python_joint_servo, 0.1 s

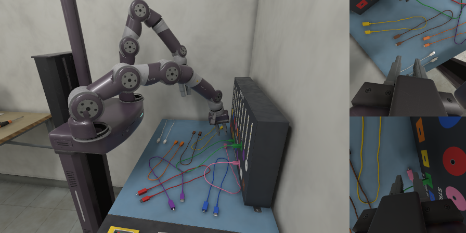R joints -38 63 14 49 -2 36 -47, 542 188 80, 25 17 -95, 97 -8 24, 26. L joints 30 5 6 131 23 36 -90, 340 290 256, 18 -16 -97, -68 -74 -1, 30. Torso joints 732. Base. Camera 464 -731 562, -17 90 -40, 98 17 -3
right.servo_j([-0.671, 1.108, 0.239, 0.864, -0.037, 0.622, -0.812])
right.gripper.move(0.026)
left.servo_j([0.515, 0.083, 0.102, 2.279, 0.395, 0.632, -1.576])
left.gripper.move(0.030)
torso.move(0.732)
base.move(0.000, 0.000, 0.000)

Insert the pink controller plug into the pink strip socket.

right.servo_j([-0.667, 1.161, 0.239, 0.834, -0.008, 0.589, -0.940])
